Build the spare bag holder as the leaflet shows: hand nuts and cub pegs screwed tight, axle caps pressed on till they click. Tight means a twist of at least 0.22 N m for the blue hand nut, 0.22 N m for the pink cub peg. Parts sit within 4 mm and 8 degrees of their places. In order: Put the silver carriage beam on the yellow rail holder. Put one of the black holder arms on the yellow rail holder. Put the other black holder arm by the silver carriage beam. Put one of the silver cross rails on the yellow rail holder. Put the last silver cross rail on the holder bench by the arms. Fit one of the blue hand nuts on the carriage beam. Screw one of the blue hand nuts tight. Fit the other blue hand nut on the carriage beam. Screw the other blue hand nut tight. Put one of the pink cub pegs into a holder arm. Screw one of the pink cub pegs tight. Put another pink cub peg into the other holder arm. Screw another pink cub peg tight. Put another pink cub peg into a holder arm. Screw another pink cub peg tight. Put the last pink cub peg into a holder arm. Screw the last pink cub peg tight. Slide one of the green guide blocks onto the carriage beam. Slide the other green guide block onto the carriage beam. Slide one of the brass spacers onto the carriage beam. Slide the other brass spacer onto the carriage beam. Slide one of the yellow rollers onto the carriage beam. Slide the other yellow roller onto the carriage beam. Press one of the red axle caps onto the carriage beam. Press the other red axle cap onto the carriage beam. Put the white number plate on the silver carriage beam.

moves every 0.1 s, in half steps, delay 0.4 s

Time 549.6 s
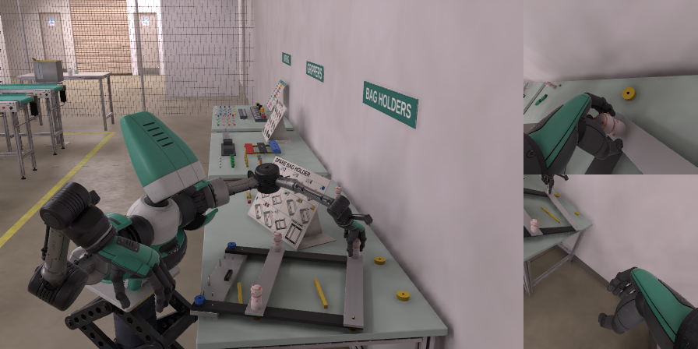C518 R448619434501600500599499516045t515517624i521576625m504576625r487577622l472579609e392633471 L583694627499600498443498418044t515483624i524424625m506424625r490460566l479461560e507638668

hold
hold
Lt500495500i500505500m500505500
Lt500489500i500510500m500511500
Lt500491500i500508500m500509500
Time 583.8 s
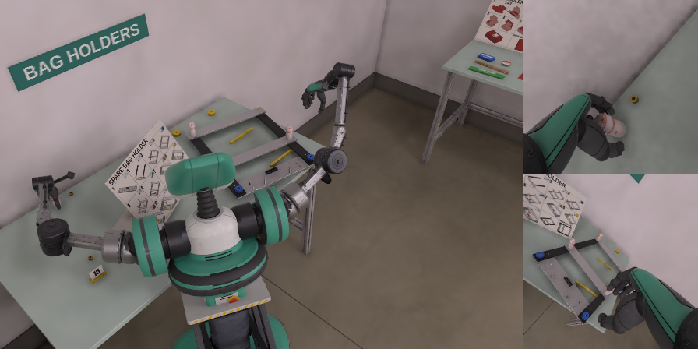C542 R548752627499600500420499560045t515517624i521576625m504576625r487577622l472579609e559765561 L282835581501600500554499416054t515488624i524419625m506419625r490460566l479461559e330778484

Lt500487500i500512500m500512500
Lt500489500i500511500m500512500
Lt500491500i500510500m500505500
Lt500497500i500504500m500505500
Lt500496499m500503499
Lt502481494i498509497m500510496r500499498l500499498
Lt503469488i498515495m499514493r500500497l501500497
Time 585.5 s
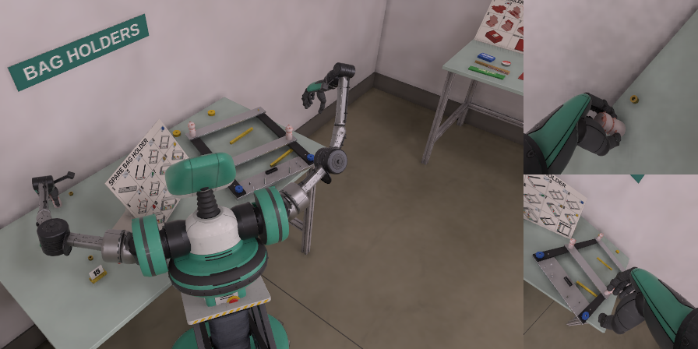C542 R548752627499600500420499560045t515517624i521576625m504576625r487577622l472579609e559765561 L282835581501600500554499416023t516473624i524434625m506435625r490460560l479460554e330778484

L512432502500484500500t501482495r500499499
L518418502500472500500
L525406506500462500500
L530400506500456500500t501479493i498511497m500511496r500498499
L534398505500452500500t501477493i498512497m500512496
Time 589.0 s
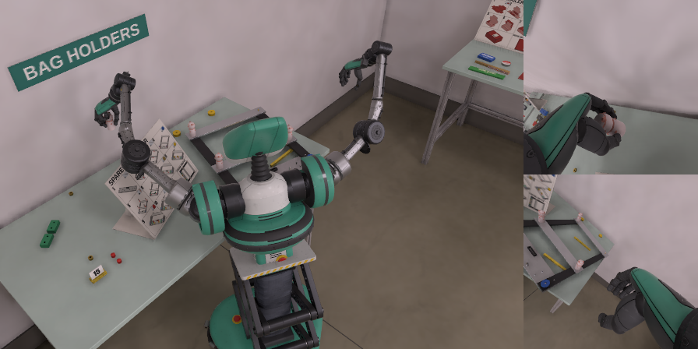C542 R592752672499600500420499560045t515517624i521576625m504576625r487577622l472579609e603765606 L346768630501600499600499503024t515473624i524434625m506435625r490457556l478458551e389749552

B509482500
B504492499
B504495492
B508490479
B516482464
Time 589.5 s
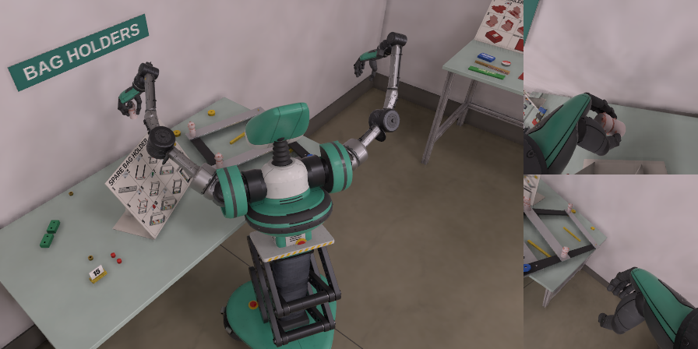C542 R609752690499600500420499560045t515517624i521576625m504576625r487577622l472579609e620765623 L363768647501600498600500503024t515473624i524434625m506435625r490457556l478458551e406749569

Lt500487497i499508498m500507498 B521475450
B525468439
Li499507498m500506498 B528463430
Lt501487497 B530461425
Lt501488497i499506498m500505498 B531460422
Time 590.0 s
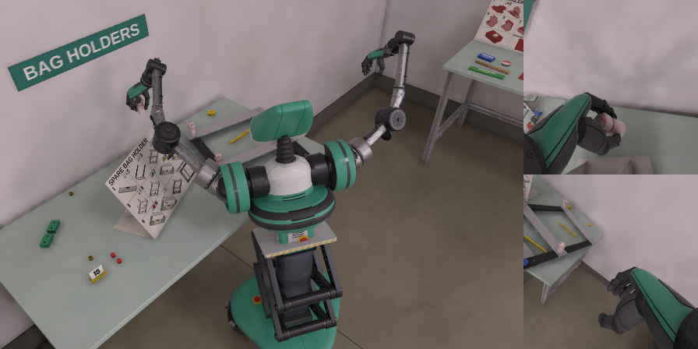C542 R624751689500600501424499565045t515517624i521576625m504576625r487577622l472579609e634765623 L375768664501600499600499496024t515473624i524434625m506435625r490457556l478458551e416750589

B530461424
B528464429
B525468438
B521474449
B516481462
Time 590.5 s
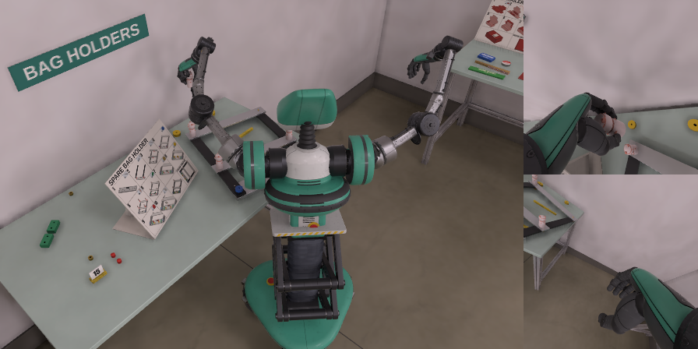C542 R675752679500600501443499582045t515517624i521576625m504576625r487577622l472579609e668765611 L428768718500600498596499471024t515473624i524434625m506435626r490457556l478458551e448749635

B509489478
hold
hold
hold
hold
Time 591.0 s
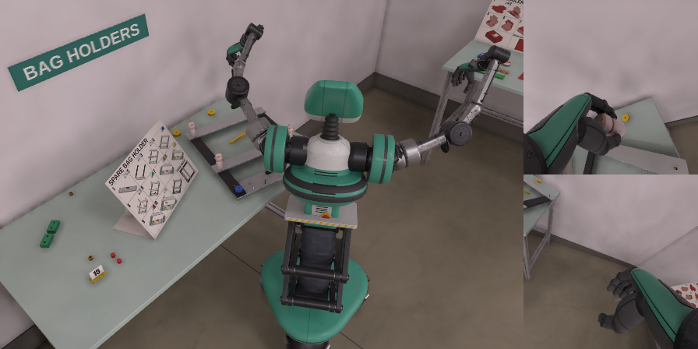C542 R709752664499600501460499591045t515517624i521576625m504576625r487577622l472579609e687765600 L474768747500600498589500454024t515473624i524434625m506435625r490457556l478458551e474749659

hold
Lt501487497m500506498
hold
hold
L509518496
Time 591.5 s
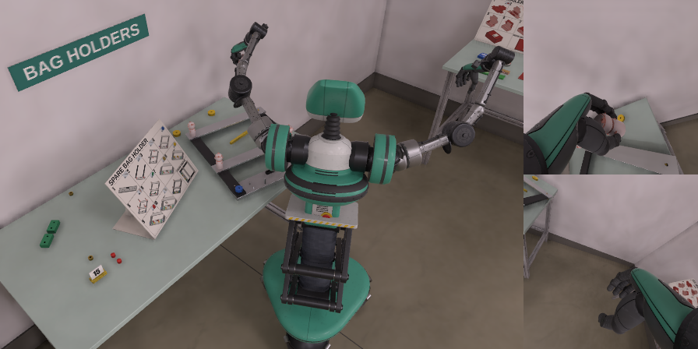C542 R709751663500600501460499592045t515517624i521576625m504576625r487577622l472579609e687765600 L474768747500600499588499453024t515473624i524434625m506435625r490457556l478458551e474749659

L521540492
L534566487
L542582484t502486496i499507498
L546594483t501487497e475528497
L546594483t501485496i498508498m500507497e479528496
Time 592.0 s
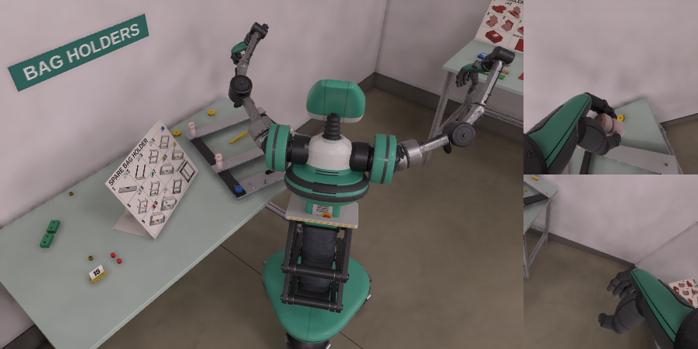C542 R709752663500600501460499592045t515517624i521576625m504576625r487577622l472579609e687765600 L475769747500600499588499453024t515473624i524434625m506435625r490457556l478458551e473750658

L546596483t501483496i498509498m500508497e486526501
L542596484t502481494i498510497e491528506
L534590487e493524504
L525578491t501482495
L513562493t501483495
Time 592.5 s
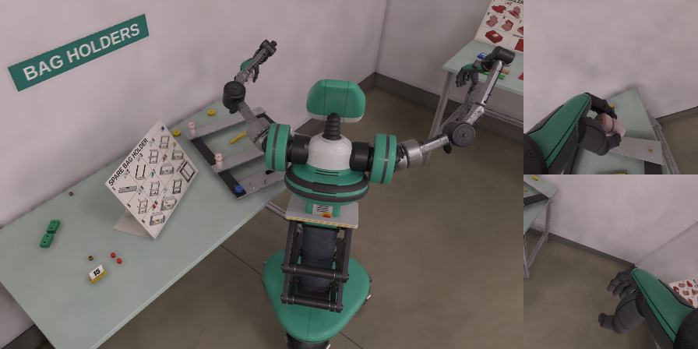C542 R709752663500600501460499592045t515517624i521576625m504576625r487577622l472579609e687765600 L486792743500600499588500453024t515473624i524434625m506435625r490457556l478458551e466758657

L504546497
L500528500t500489497i499507498m500505498
L500516500
hold
L500502498t501487497m500506498
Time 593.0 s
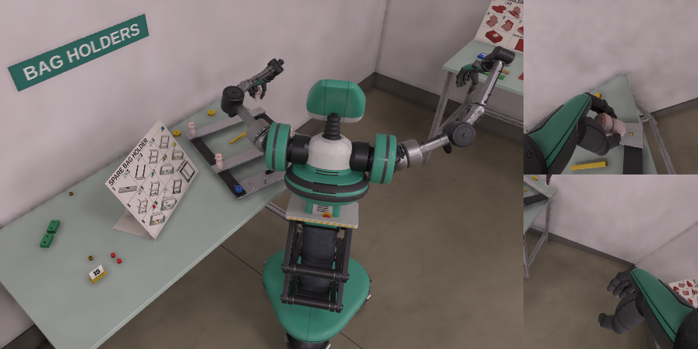C542 R709752663500600501460499592045t515517624i521576625m504576625r487577622l472579609e687765600 L493812740500600498589499454023t516473624i523434625m506435625r490457556l478458551e465763658

Lt501486497
hold
hold
hold
hold
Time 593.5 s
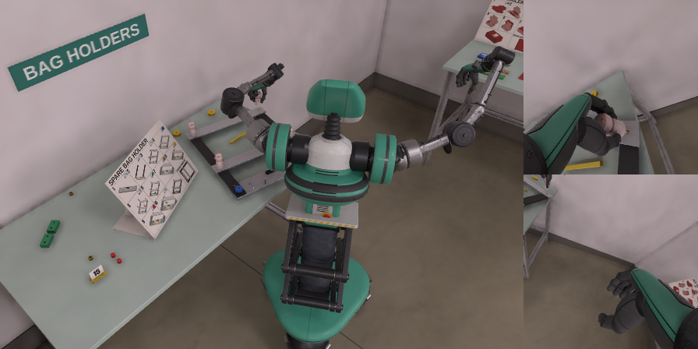C542 R709752663500600501460499592045t515517624i521576625m504576625r487577622l472579609e687765600 L493816740500600498589499454024t515474624i524434625m506435625r490457556l478458551e464765659

L502498500t501488497
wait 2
Li499506498m500505498
hold
L500502500
L498516502
L496530503498500500500
L496532501t501487497i499507499m500506498
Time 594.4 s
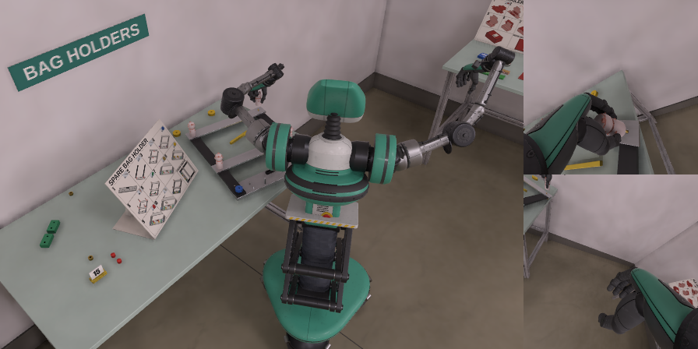C542 R709752663500600501460499592045t515517624i521576625m504576625r487577622l472579609e687765600 L493816740500600498589499454024t515473624i524434625m506435625r490457556l478458551e464765659

L496526501498500498500
L498516500
L500508500i499507498
L500504500t501488497m500505498
L500506500t501489497i499506498
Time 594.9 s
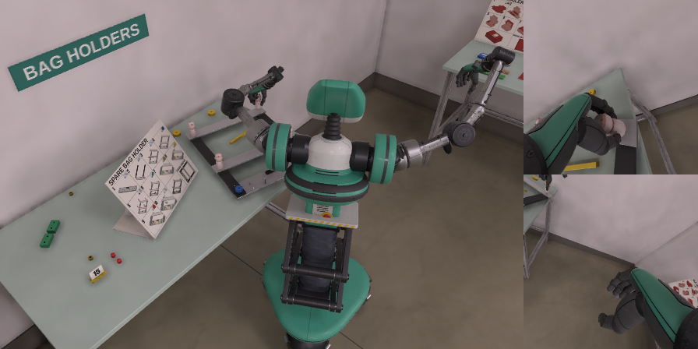C542 R709752663500600501460499592045t515517624i521576625m504576625r487577622l472579609e687765600 L493821740500600497589498454024t515473624i524434625m506435625r490457556l478458551e464767659

L500508500
L500506500
L500504500t501488497
Lt501486496i499507498m500506498
hold
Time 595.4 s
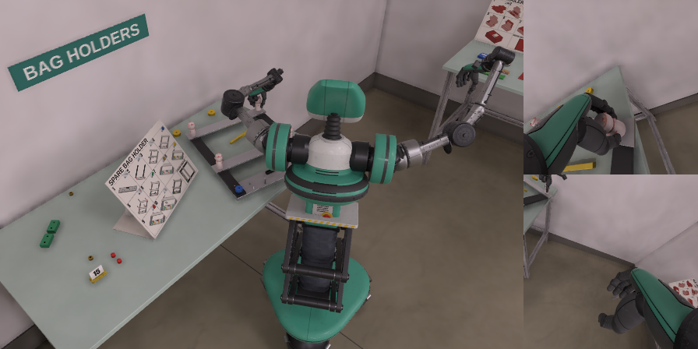C542 R709752663500600501460499592045t515517624i521576625m504576625r487577622l472579609e687765600 L493824740501600496589497454024t515473624i524434625m506435625r490457556l478458551e464768660

Lt502484496i499507498
Lt502482495i499508498m500507497
Lt502480494i498509497m500508497
Lt502479494m500509497
L500502500504500499500
L500504498506504501500
L500506498504522501500e480498483
L500506500500546500500
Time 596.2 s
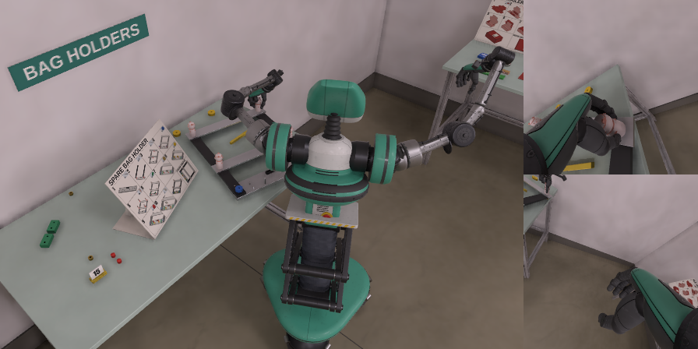C542 R709752663500600501460499592045t515517624i521576625m504576625r487577622l472579609e687765600 L493825740501600496589497454023t515474624i524435625m506435625r490457556l478458551e464768660

L498506500500580498500
L498506500500604498500
L498506500500618500500
L498506500498620500500e450524441
L498504500500612500500
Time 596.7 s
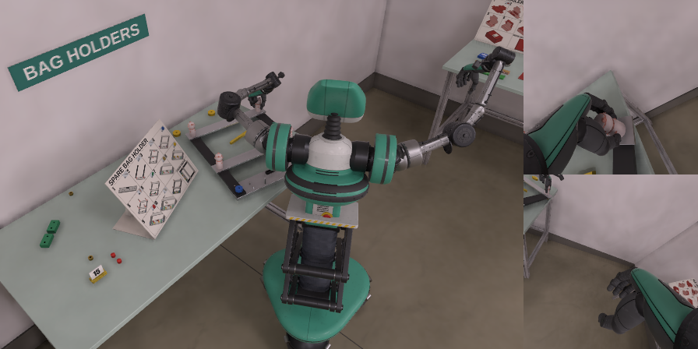C542 R709752663499600501460499592045t515517624i521576625m504576625r487577622l472579609e687765600 L493825740501600499577499436023t515473624i523435625m506435625r490457556l478458551e461768657

L498504500500602498500
L498506500500598498500
L498506500500596498500
L498504502500598498500
L498504502500604498500
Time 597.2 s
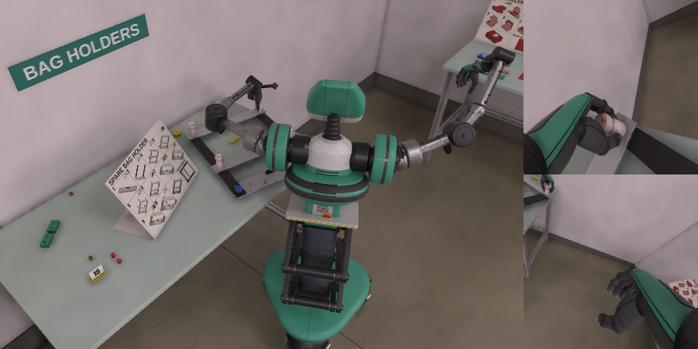C542 R709752663500600501460499592045t515517624i521576625m504576625r487577622l472579609e687765600 L492825740500600499481499402023t516473624i523434625m506436625r490457556l478458551e447775642

L498506502500610498500t499480494
L500506502500610498500
L500506502500608498500
L500504500500586498500
L500504500500556500500t497481494i499511497
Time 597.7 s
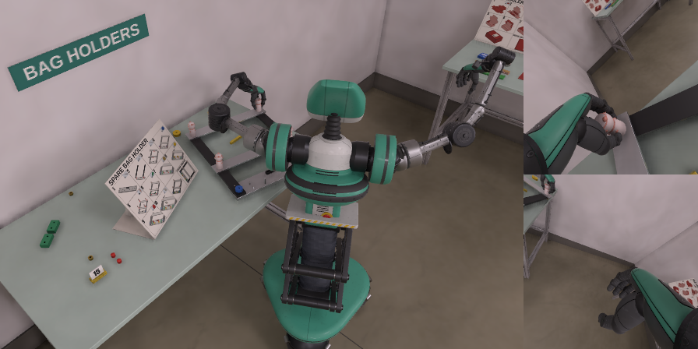C542 R709752663500600501460499592045t515517624i521576625m504576625r487577622l472579609e687765600 L493825741501600499417500444023t517473624i523434625m506435625r490457556l478458551e450777647

L500504500500528500500
hold
hold
L500504500498500502500t498482495i499510498
hold
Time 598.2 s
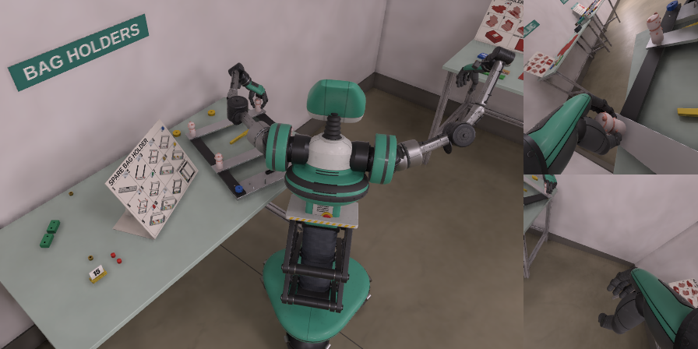C542 R709752663500600501460499592045t515517624i521576625m504576625r487577622l472579609e687765600 L493825741503600500401503513023t517473624i524434625m506435626r490457556l478458551e470779666

Lt498484495i498509498m499508497
Lt499492498i499504499m500504499
L498504502500496500500t501500500i500499500m501500500
L498504502500494500500t501501500i500499500m500499500
Lt500501500i500498500m500498500
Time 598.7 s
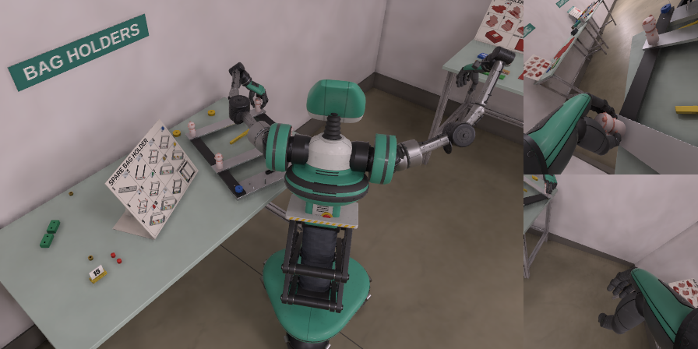C542 R709752663500600501460499592045t515517624i521576625m504576625r487577622l472579609e687765600 L493825741502600499401502514023t515473624i524435625m506435625r490457556l478458551e471779666

L500504500500486500500t500502500i500498500m500498500
L500502500500464500500t500503500i500497500m500496500
L498500498500436500500t500509500i499491500m500490500r500501502l500500502e425488441
L498498498500412500500t499507500m500492500r500502506l501502505
L497498496502398500500i499496500r500502504l500501503
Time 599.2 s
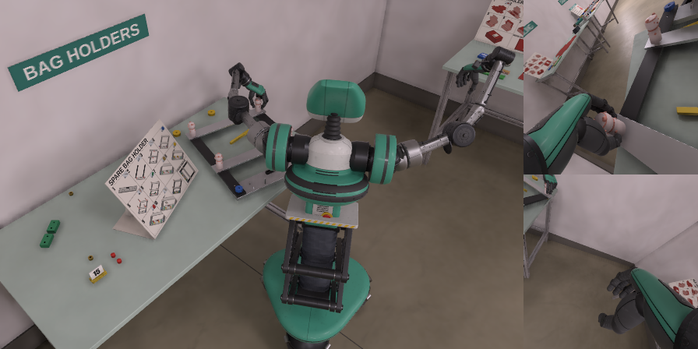C542 R709752663500600501460499592045t515517624i521576625m504576625r487577622l472579609e687765600 L493825741502600499401502510028t516475624i525432625m507433626r490457556l478458551e470779665

L499498496502396500500r500502506l501502505
L502498498502398500500r500501505
L502498500502402498500
L502498500504404499500r500500502l500500502
L502500498502404500500t500499500e491488487
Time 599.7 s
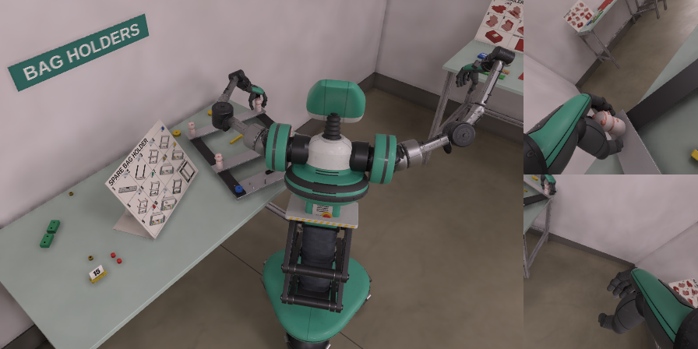C542 R709752663500600501460499592045t515517624i521576625m504576625r487577622l472579609e687765600 L492825741500600499421500439044t515483624i523424625m507424626r490459561l478460556e451777647

L502498498500402500500r500500501
L502498500500398500500
L500500500500394502500
L500500500500392502500e549472560
L500500500500396502500
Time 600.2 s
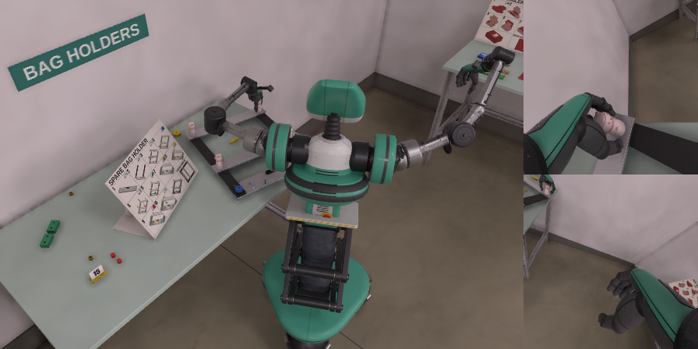C542 R709752663500600501460499592045t515517624i521576625m504576625r487577622l472579609e687765600 L492826740502600499486499401044t515483624i523424625m507424626r490460566l479461559e446776641

L502498500500424502500
L502502498498456502500
hold
L498498498498494500500
hold
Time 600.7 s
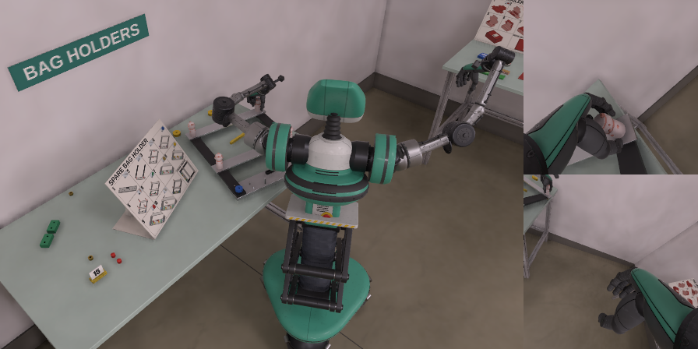C542 R709752663500600501460499592045t515517624i521576625m504576625r487577622l472579609e687765600 L492826740502600501568499427044t515483624i523424625m507424626r490460566l479461559e455771651

hold
L502500500t500497500i500503500m500504500
Lt500492500i500509500m500509500
Lt500494500i500506500m500506500
Lt500489498i500505499m499505498r500500499l500500499
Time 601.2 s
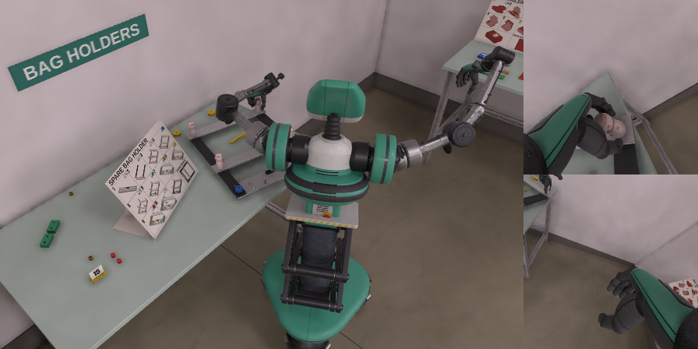C542 R709752663500600501460499592045t515517624i521576625m504576625r487577622l472579609e687765600 L492826740501600500577499436044t515483624i523424625m507424626r490460566l479461559e459770655

Lt500499500i500502500m500503500r499500500l500501500
Lt500498500i500502500m500502500r499500500
Lt501484496i499509498m500508498r500500498l501500499
Lt503469488i498515495m499514493r501500497l501500497
L500500500500504500500t504465485i498517494m499516492
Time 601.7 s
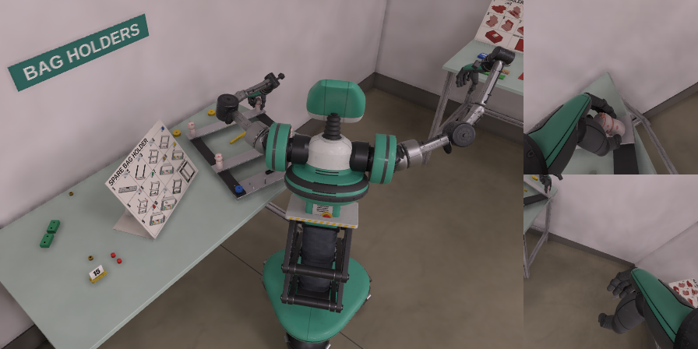C542 R709752663500600501460499592045t515517624i521576625m504576625r487577622l472579609e687765600 L493826740501600499577499436028t515475624i523432625m506433625r490460566l478461559e459770655

L498500500500522500500t504466486i498517494m499516493r500500497l501500497
L498500500500546500500t504468487i498516495r500500497
L496500501500574500500t503470488i498515495m500515494r500500497l501499498
L496500501500596500500t502473490i498514496m500513495r500500497l500500498
L498500500500608498500t502476492i499512497m500511496l500500498e454518444
L498502500500610498500t501479493i499511497m500510496r500499497l500500498
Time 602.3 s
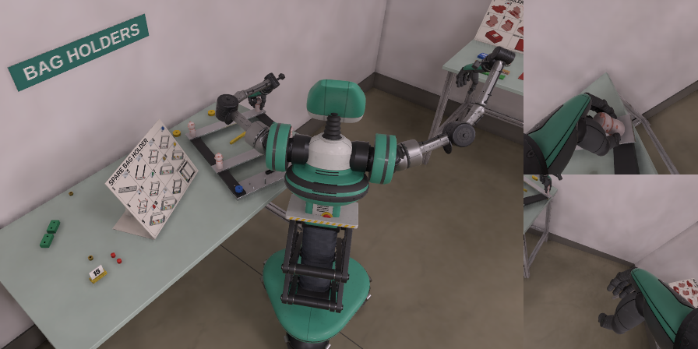C542 R709752663500600501460499592045t515517624i521576625m504576625r487577622l472579609e687765600 L493826740501600499573499432023t515472624i523434625m506434624r490460562l479461556e458771654

L498500502500604498500t501481494i499510497m500509496
L498500502500598500500t500484495i499508498m500508497l500499499
L498500502502596500500r499499499
L498500502502596498500t500483495
L498500502500598498500t500480494i498510497m500508497r499499499l500499499
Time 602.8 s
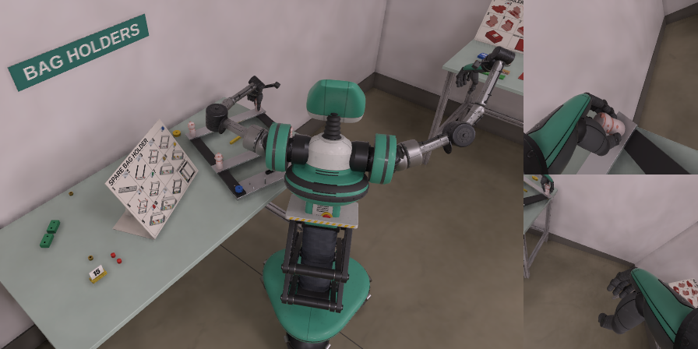C542 R709752663500600501460499592045t515517624i521576625m504576625r487577622l472579609e687765600 L493825740501600499502499400023t516472624i524434625m506435625r491460558l479461553e447775643

L498500502500604498500t500478493i498511497m500510497r500498499e547496564
L500500502500608498500l500499499
L500500502500606500500t500478493m500510496
L500502502500594500500t499479493
L500500502500564500500
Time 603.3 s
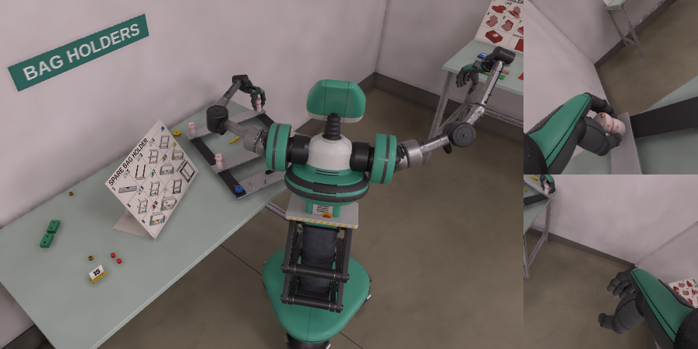C542 R709752663500600501460499592045t515517624i521576625m504576625r487577622l472579609e687765600 L493825741501600499426500433023t516473624i524434625m506435625r490458557l479459551e449777646

L500500500498536500500t498480494m500509496
L500500500
hold
hold
L500500500500500500500
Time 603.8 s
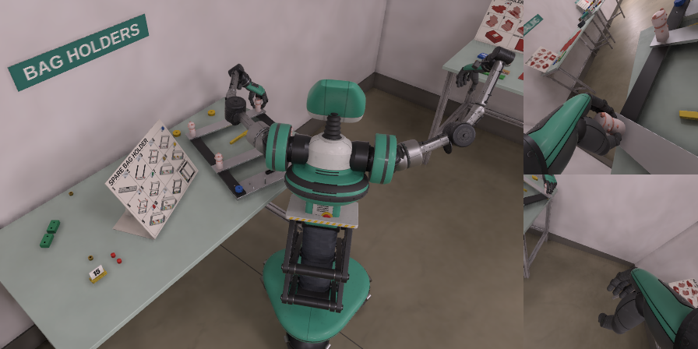C542 R710752663500600501460499592045t515517624i521576625m504576625r487577622l472579609e687765599 L493826741502600500401502510023t517472624i524434625m506435625r490457556l478459551e470778665

Lt499481494i499510497m500509497
hold
Lt499488497i499506498m500506498
L500500500500498500500t500497500i499501500m500501500
L500500500500496500500t500501500i500499500m500499500
L500500500500496500500t500501500i500498500m500498500
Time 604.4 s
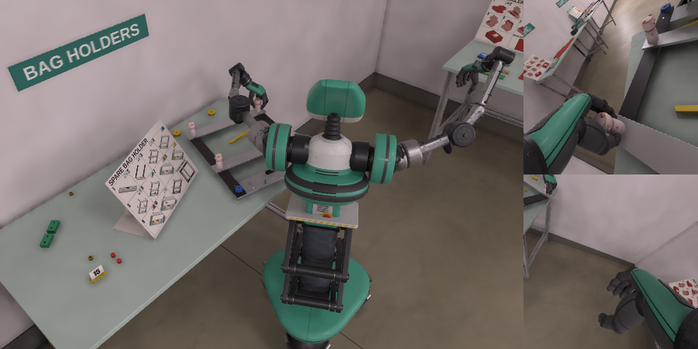C542 R709752663500600501460499592045t515517624i521576625m504576625r487577622l472579609e687765599 L493826741502600499401502514023t516473624i524434625m506435625r490457556l478459551e471778666

L500502502500490500500t500502500i500498500m500498500
L498500500500472500500t500502500i500497500m500498500
L498500498500448500500t500506500i500493500m500493500r500501502l500501501e433492450
L498498498500422500500t500508500i500493500m500492500r500503503l501502505
L500500498500402500500t500506500r500501505l500501504
